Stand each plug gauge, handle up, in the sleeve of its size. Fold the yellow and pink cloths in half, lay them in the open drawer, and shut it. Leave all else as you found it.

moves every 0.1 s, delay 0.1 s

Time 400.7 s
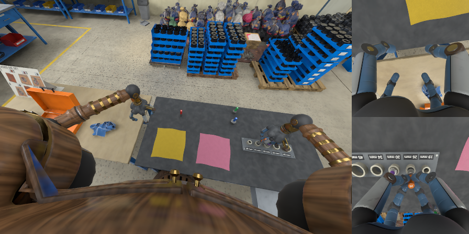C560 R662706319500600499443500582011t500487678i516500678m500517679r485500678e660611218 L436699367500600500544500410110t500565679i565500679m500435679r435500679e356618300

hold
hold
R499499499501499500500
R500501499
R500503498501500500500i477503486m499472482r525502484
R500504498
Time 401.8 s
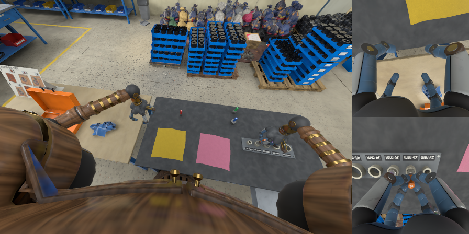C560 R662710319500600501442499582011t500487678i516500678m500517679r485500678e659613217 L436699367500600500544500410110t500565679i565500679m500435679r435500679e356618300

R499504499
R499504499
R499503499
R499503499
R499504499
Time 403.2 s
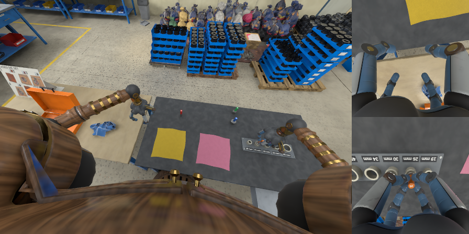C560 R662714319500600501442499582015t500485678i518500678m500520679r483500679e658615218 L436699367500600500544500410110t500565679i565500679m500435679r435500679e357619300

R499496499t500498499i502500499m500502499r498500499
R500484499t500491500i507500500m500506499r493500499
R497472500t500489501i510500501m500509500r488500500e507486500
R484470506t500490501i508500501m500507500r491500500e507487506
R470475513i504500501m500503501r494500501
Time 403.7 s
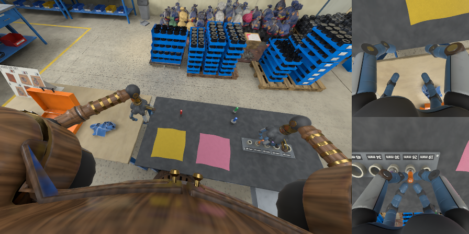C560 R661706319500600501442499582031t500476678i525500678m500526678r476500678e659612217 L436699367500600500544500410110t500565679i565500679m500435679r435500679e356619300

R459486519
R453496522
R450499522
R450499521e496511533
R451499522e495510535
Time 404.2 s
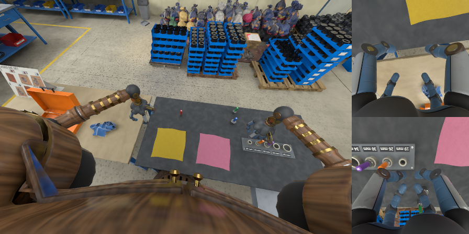C560 R637701331500600501442499582036t500472678i527500679m500528679r472500679e659614227 L436699367500600500544500410110t500565679i565500679m500435679r435500679e357619300

R451499522e492512536
R451500522e490513537
R451500521e488513539
R450499521e486512540
R451499522
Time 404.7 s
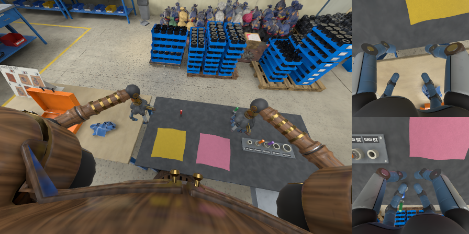C560 R610701343500600500442500582036t500472678i527500679m500528679r472500679e655621247 L436699367500600500544500410110t500565679i565500679m500435679r435500679e357619300

R451499522
R451499521
R452499521500500500500
R452500522e477506543
R451500522e475505542
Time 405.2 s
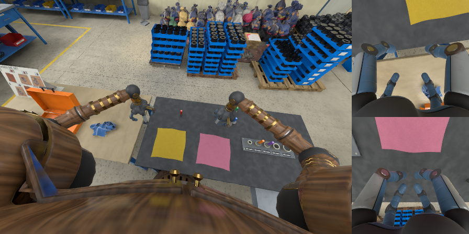C560 R583701356500600500442500582036t500472678i527500679m500528679r472500679e645627269 L437699366500600500544500410110t500565679i565500679m500435679r435500679e357618300

R451499521e472505540
R451499521e471504538
R452499521e469503538
R452499522e467502537
R452499522e465500536
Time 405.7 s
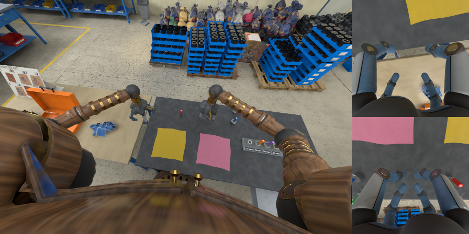C560 R553701370500600499442501582036t500472678i527500679m500528679r472500679e626629296 L437699366500600500544500410110t500565679i565500679m500435679r435500679e357618299

R452499521e463498534
R452499521e462496533
R453499521501500501500e460495532
R453499522e459494530
R455500521e459493527
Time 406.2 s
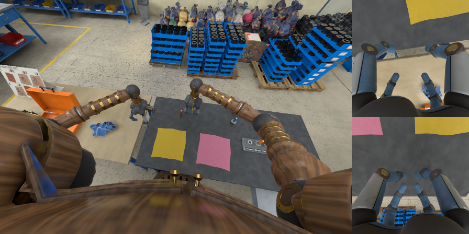C560 R526701383500600499442501582036t500472678i527500679m500528679r472500679e604626314 L437699366500600500544500410110t500565679i565500679m500435679r435500679e357618299

R459502519e460493523
R470506514e469496516
R482509508
R493506503
hold
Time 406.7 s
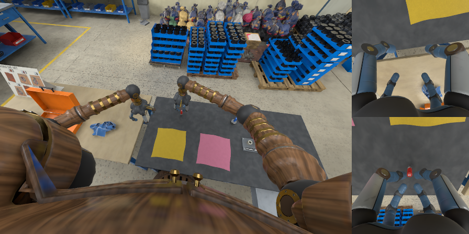C560 R511704389500600499442501582036t500472678i527500679m500528679r472500679e591624321 L437699366500600500544500410110t500565679i565500679m500435679r435500679e358618299

hold
hold
hold
hold
hold
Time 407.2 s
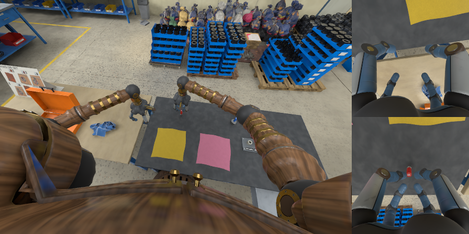C560 R511704390500600500442500582036t500472678i527500679m500528679r472500679e590625321 L437699366500600500544500410110t500565679i565500679m500435679r435500679e357618299

R502499499
R503500499
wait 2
R501499498
hold
R502502497
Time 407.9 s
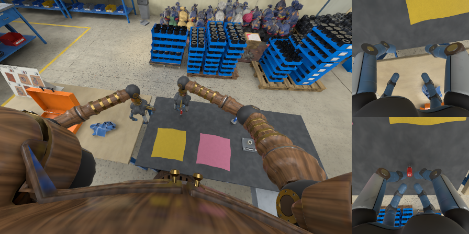C560 R512705390500600500442500582036t500472678i527500679m500528679r472500679e591625321 L437699366500600500544500410110t500565679i565500679m500435679r435500679e357618299

R503509495
R503515494
R502516496
R501512498
hold
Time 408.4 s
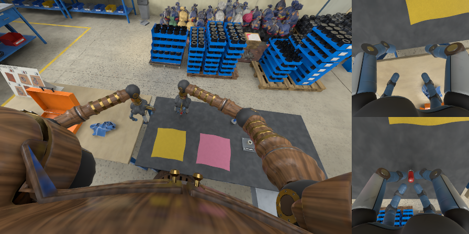C560 R512711388500600500442500582036t500472678i527500679m500528679r472500679e590628319 L437699366500600500544500410110t500565679i565500679m500435679r435500679e357618299

hold
hold
hold
R501504499t500504500i495500500m500494499r504500500
R501508499
R501508499t500504500m500494500r505500500
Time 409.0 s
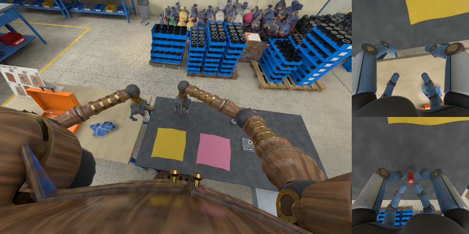C560 R512713388500600500442500582034t500473678i527500679m500527679r472500679e590629318 L437699366500600500544500410110t500565679i565500679m500435679r435500679e357618299

R501507499t500504500i495500500m500495500r505500500
R501505498t500504500i495500500m500496500r505500500
R501504499t500504500i495500500m500495500r505500500
R501502499t500504500i495500500m500495500r505500500
Rt500504500i495500500m500495500r505500500
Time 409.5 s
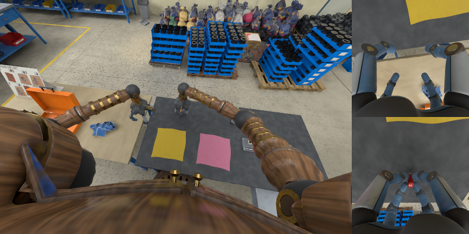C560 R512717388500600500442500582020t500480679i519500679m500519679r480500679e589630318 L437699366500600500544500410110t500565679i565500679m500435679r435500679e357618299

Rt500504501i494500500m500494500r505500500
R501500499t500501500i498500499m500498499r501500499
Rt500506496i489500493m500489493r511500494
Rt500513491i480500487m500479486r520500487
Rt500518489i474500483m500473482r527500483
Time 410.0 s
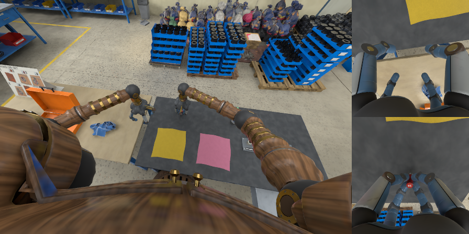C560 R512717388500600500442500582014t500482679i516500679m500516680r483500679e589630318 L437699366500600500544500410110t500565679i565500679m500435679r435500679e357618299

Rr525500484
R500498498t500516490m501475484
hold
R501492499e499494505
R501483499e502491506
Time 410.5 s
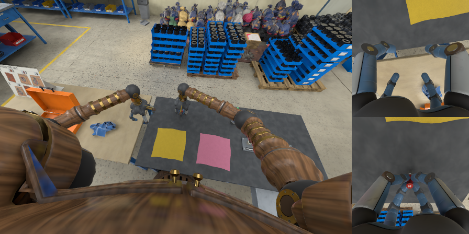C560 R512717388500600500442500582011t500484678i515500678m500515678r484500678e589630318 L437699366500600500544500410110t500565679i565500679m500435679r435500679e357618299

R504472498e506490505
R508463495e512489504
R520466490
R535481482
R545493477
